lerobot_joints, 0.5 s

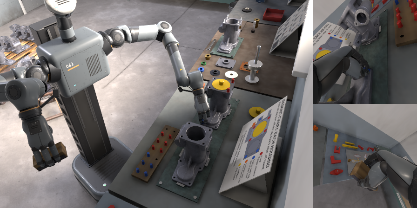R joints 30 106 -9 125 83 -79 62, 518 -360 379, 0 -1 -100, 94 -34 0, 42, tips 16 15 124, 26 73 125, 6 73 124, -15 73 120. L joints 26 80 -49 106 69 -26 -2, 585 338 44, 17 5 -98, -79 60 -11, 1, tips 16 -37 123, 24 -54 125, 6 -57 124, -14 -43 57. Torso joints 650. Base. Camera 1148 -450 1040, -56 48 -67, 70 71 -7
{"right_j1.pos": 30.3, "right_j2.pos": 105.7, "right_j3.pos": -8.9, "right_j4.pos": 125.5, "right_j5.pos": 82.7, "right_j6.pos": -79.3, "right_j7.pos": 61.9, "right_grip.pos": 44, "right_thumb_x.pos": 16.2, "right_thumb_y.pos": 14.5, "right_thumb_z.pos": 123.8, "right_index_x.pos": 25.9, "right_index_y.pos": 72.9, "right_index_z.pos": 124.7, "right_middle_x.pos": 5.6, "right_middle_y.pos": 73.0, "right_middle_z.pos": 123.9, "right_ring_x.pos": -14.9, "right_ring_y.pos": 73.1, "right_ring_z.pos": 120.3, "left_j1.pos": 25.5, "left_j2.pos": 80.4, "left_j3.pos": -48.6, "left_j4.pos": 106.5, "left_j5.pos": 68.6, "left_j6.pos": -25.9, "left_j7.pos": -2.4, "left_grip.pos": 1, "left_thumb_x.pos": 15.9, "left_thumb_y.pos": -37.2, "left_thumb_z.pos": 123.4, "left_index_x.pos": 24.1, "left_index_y.pos": -53.7, "left_index_z.pos": 124.6, "left_middle_x.pos": 5.6, "left_middle_y.pos": -56.5, "left_middle_z.pos": 123.8, "left_ring_x.pos": -13.6, "left_ring_y.pos": -43.2, "left_ring_z.pos": 56.7, "t1.pos": 650.2, "forward.pos": 0.0, "left.pos": 0.0, "turn_left.pos": 0.0}

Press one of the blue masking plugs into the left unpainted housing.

{"right_j1.pos": 30.2, "right_j2.pos": 105.8, "right_j3.pos": -8.8, "right_j4.pos": 125.5, "right_j5.pos": 82.8, "right_j6.pos": -79.3, "right_j7.pos": 61.9, "right_grip.pos": 28, "right_thumb_x.pos": 19.7, "right_thumb_y.pos": 49.5, "right_thumb_z.pos": 114.8, "right_index_x.pos": 23.9, "right_index_y.pos": 55.7, "right_index_z.pos": 120.6, "right_middle_x.pos": 5.6, "right_middle_y.pos": 62.1, "right_middle_z.pos": 120.3, "right_ring_x.pos": -13.9, "right_ring_y.pos": 69.0, "right_ring_z.pos": 119.3, "left_j1.pos": 25.6, "left_j2.pos": 81.0, "left_j3.pos": -48.3, "left_j4.pos": 107.1, "left_j5.pos": 69.1, "left_j6.pos": -25.8, "left_j7.pos": -2.4, "left_grip.pos": 0, "left_thumb_x.pos": 19.7, "left_thumb_y.pos": -63.2, "left_thumb_z.pos": 112.5, "left_index_x.pos": 23.1, "left_index_y.pos": -40.2, "left_index_z.pos": 118.8, "left_middle_x.pos": 5.6, "left_middle_y.pos": -45.2, "left_middle_z.pos": 118.1, "left_ring_x.pos": -13.5, "left_ring_y.pos": -43.3, "left_ring_z.pos": 56.7, "t1.pos": 650.8, "forward.pos": 0.1, "left.pos": 0.0, "turn_left.pos": 0.0}
